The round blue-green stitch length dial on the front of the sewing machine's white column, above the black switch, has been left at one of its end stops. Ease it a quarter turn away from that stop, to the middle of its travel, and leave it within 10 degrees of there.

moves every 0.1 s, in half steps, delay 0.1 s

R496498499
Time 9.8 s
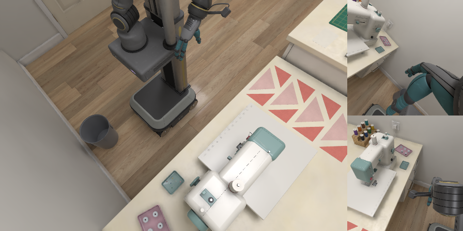C565 R499641377500600500429500430081t513490603i518589604m503590605e447596436

R495502490499502494500
R492508476494504487500
R487516454490506475500
R484524433487510465500
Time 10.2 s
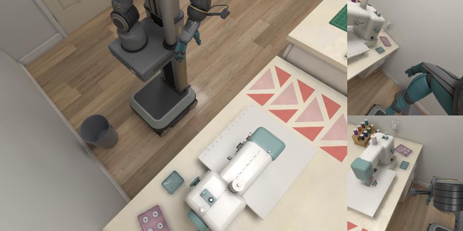C565 R499642375504600499428502431081t513490603i518589604m503590605e447596435

R481530419485512457500
R480534413484514454500
R478534412483512453500
R478534412483512453500
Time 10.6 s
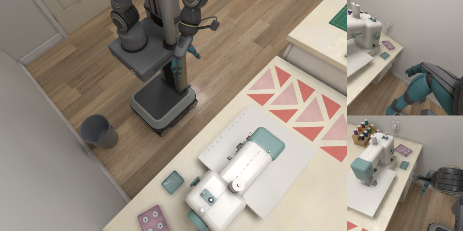C565 R497647361526596489425513435081t513490603i518589604m503590605e442595435

R480532410481512452500
R481534411482514450500
R481534411482514450500
R481536411484514451500
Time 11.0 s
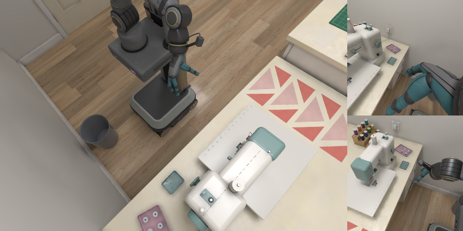C565 R495653346549584477426527439081t513490603i518589604m503590605e440594434

R482536410483514453500
R482538410483514453500
R482538410481512452500
R481538411481512452500
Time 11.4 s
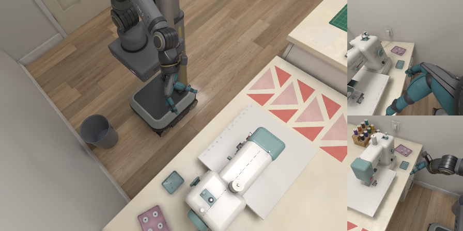C565 R493658331567566466430541441081t513490603i518589604m503590605e440595430

R481538411481512452500
R484538411483514453500
R485538409483514453500
R485538409483514453500
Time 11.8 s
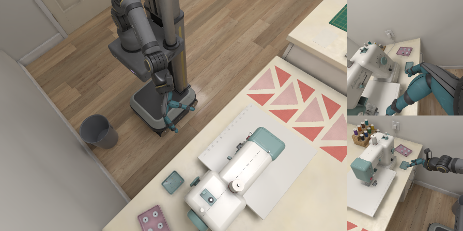C565 R491664316579542455438552441081t513490603i518589604m503590605e442599421

R484540411483514453500
R484540411482514450500
R487540410482514450500
R487538410482514450500
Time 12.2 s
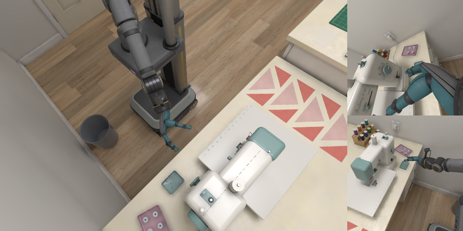C565 R489670301583516446449561440081t513490603i518589604m503590605e439606407

R488538409484514451500
R487540410483514453500
R489536419485512457500
R490530434485510464500
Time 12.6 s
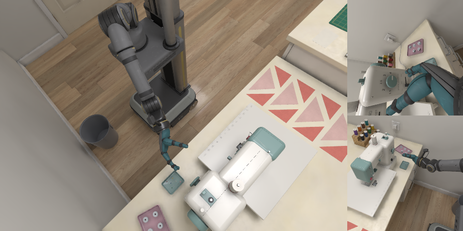C565 R487675285579488439461567437081t513490603i518589604m503590605e435620393

R492520457490506475500
R495510478
hold
R498500499
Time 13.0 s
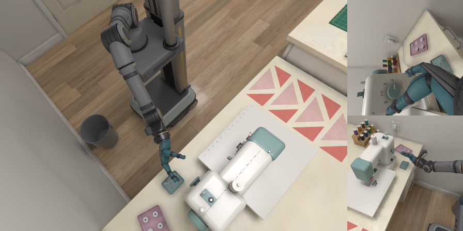C565 R486678278574475438469569435081t513490603i518589604m503590605e433632386

hold
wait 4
R497496501
hold
hold
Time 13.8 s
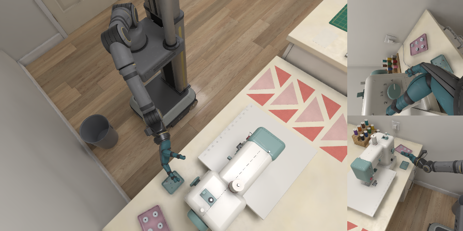C565 R486678278574474438469569435081t513490603i518589604m503590605e433633386

hold
R500498500501502498500
R512500493510502488500t500506501i500494501m500494500
R526502486521504478500t500511501i500489501m500488500
R540502476530504472500t500511501i500488501m500488500
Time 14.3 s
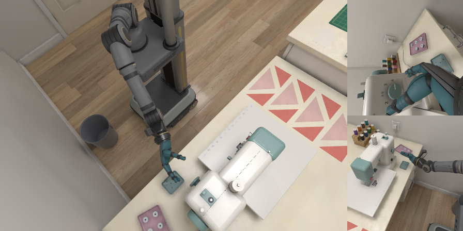C565 R487678277573474436471572437080t513493604i518585605m503586605e433633386

R545502472532504469500i500495500m500498500
R543500471532504469500t500509500i500495500m500498500
R536500474532504469500t500501500i500499500m500498500
R529500478531504470500t500502500i500497500m500495500
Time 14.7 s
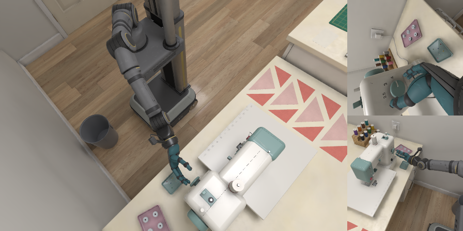C565 R494679272566473430483586451061t513504605i518575606m503579605e436639384

R521498483527504472500t500502500i500499500m500499500
R512498489520502480500t500515499i500492500m500497500
R507498493512502489500t500501500i500499500
R502498497506500494500t500506500i500495500m500495500
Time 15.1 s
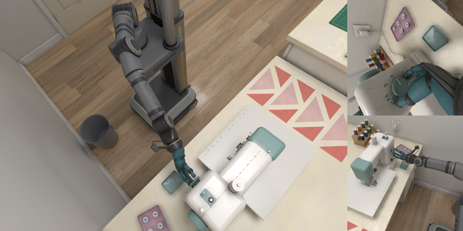C565 R498679269561475425496594465050t513511605i518571606m504575605e439645383

Rt500493500i500503500m500499500
R499498502
hold
hold
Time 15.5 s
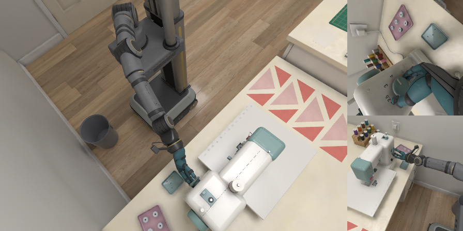C565 R498679269561475425497594467054t513507605i518573606m504573605e440647383

hold
Rt500506500i500496500m500494500
Rt500512500i500490500m500489500
Rt500512500i500490500m500488500
Rt500504500m500495500
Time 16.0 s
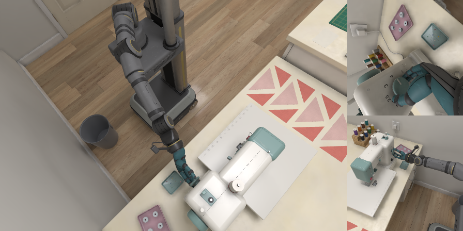C565 R498679269561475425497594467042t513513605i518567606m504566605e440647383

Rt500503500i500500499m500500499
Rt500504499i500495499m500498499
Rt501517496i500487497m500493498
Rt502527491i499479495m500488497
R496498502498500503500t503529490i499477494m500488497
R497498501492498509500t502527491m500488497
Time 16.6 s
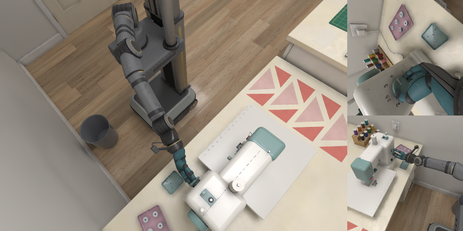C565 R498679268561475425497594466029t513521603i518564605m503562605e440647383

R497498501485498519500t502522493i499480495m501489497
R497498501478496526500t501519494i500482496m501491497
R497496501474494533500t501515496i500485497m501493498
R496496499472494536500t500511497i500488498m500494498
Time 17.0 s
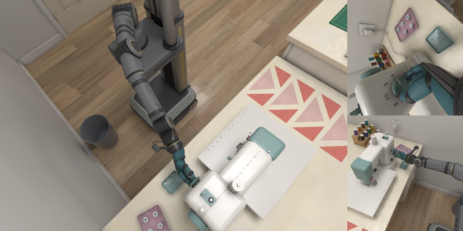C565 R498679268565474428489590457029t514521603i518564605m503562605e439647383

R496496499472494539500t500508498i499489498m500495498
R496496499472494539500t500506499i499491498
R497496501472496539500t500505499m501495498
R497496501472496539500t500506499
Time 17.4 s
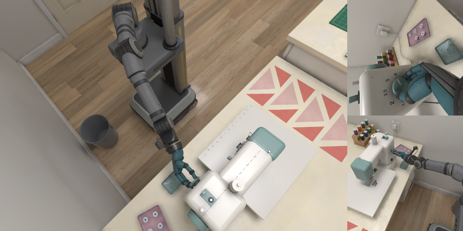C565 R498679268573477435473577442030t513521603i518564605m503562606e441647383

R497494501472496539500t501510498i500489498m501494498e532496509
R497494501472496539500t501513497i500486498m500493498
R497494501472496539500t501515496i500485497m500492497
R497494501472498539500
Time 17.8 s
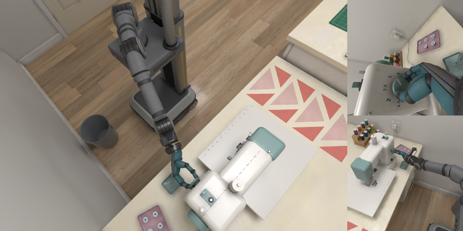C565 R498679268579483441460559430030t513521603i518564606m503563606e444647384

R499496502474498540500t502513497i499486497
R499496502474500540500t502512497i499487497
R499496502474500540500t502511498i499488498m500492498
R499496502472500539500t502510498
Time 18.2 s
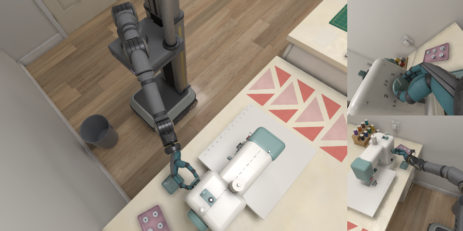C565 R498679268583493445451537421030t513521603i518564605m503563606e448647385

R499496502474500540500i499489498
R499496502474500540500t502509498m501493497
R499496502474502540500t502508499i499490498
R499496502472502539500t501507499i499491498
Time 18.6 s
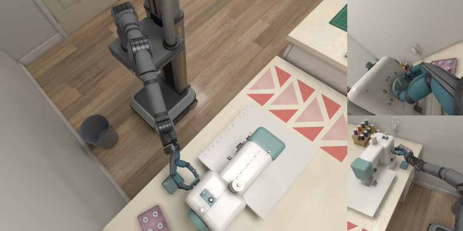C565 R498679268584504446446513417030t513521603i518564606m503563606e451648386

R501496503472502539500
R501496503472504539500m500494498
R501498503477504535500t501509498i499490498m500493498
R501498503481504529500t502510498
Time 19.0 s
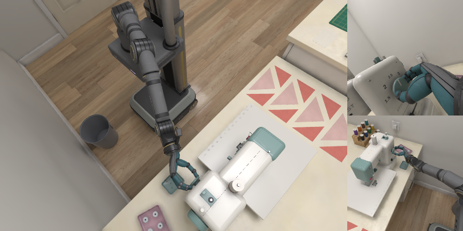C565 R498678268582514445446487417030t512521603i518563605m503564606e453650387

R501500503487504520500
hold
hold
hold
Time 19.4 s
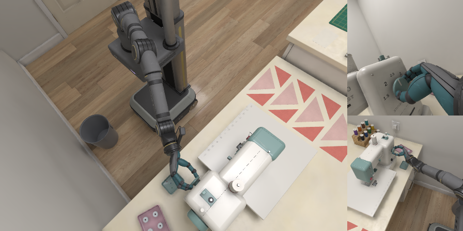C565 R498678268580519443448475419030t511521603i518563605m503564606e454651387

hold
R498502503t501505499i500495499m500496499
Rt500499500i500499500m500499500
R495502504i500501500m500501500
R494502506t500498500i500501500m500501500e510496507
R483500515t500497500i500501500m500502499
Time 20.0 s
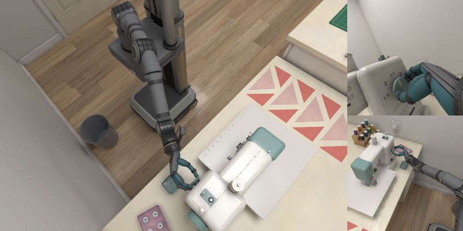C565 R498678269580519443448474419032t511520603i518565605m503565607e455651387

R473498528t500496500i500502500m500502499
R454492544t500490501i499507500m500507499
R444488557t501484501i499513500m500512499
R437482564t501483501i500513500m500512499
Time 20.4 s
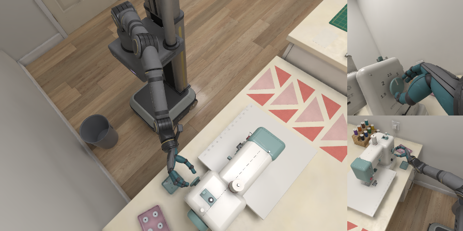C565 R494678272579519442447475419041t511516604i518569606m503569606e457644390

R439476565i500507499
R445476555i500502500e496436528
R458480542t500497500
R474488526
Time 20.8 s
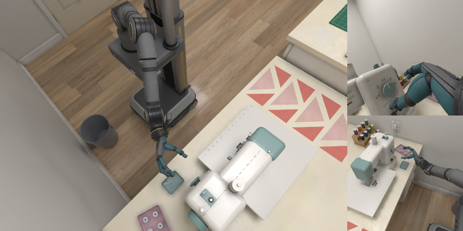C565 R484675282579519442447475419069t512499605i518581605m503580605e456630394

hold
hold
hold
hold
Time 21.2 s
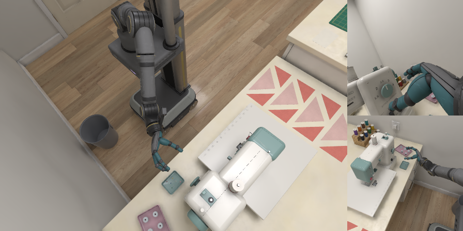C565 R482674286579519442447475419070t512498605i518581606m503580605e456627396

hold
hold
hold
hold
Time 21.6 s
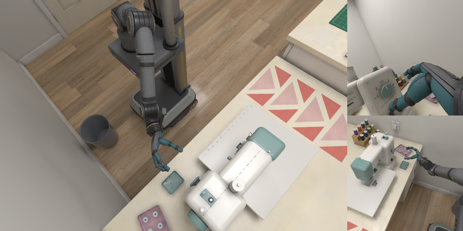C565 R481674286579519442447475419070t512498605i518581606m503580605e456627396

hold
hold
hold
hold
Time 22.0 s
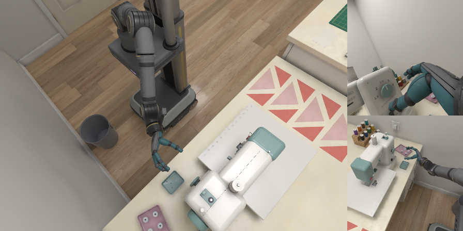C565 R481674286579519442447475419070t512498605i518581606m503580605e456627396

done
